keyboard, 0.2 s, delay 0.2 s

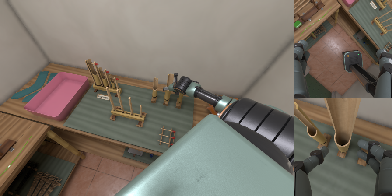R 164 660 605, -9 78 62, 99 0 14, 55, tips 0 -36 145, 12 35 146, -12 35 146. L -519 157 -54, -9 90 42, 87 -14 47, 126, tips 0 75 145, 12 -74 147, -12 -74 147. Base. Head -38 52. Camera 877, 0 78 62, 100 0 0

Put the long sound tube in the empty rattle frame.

R> a2 f16 w13 x4 thumb 0 -5 1 index 0 3 1 middle 0 4 1
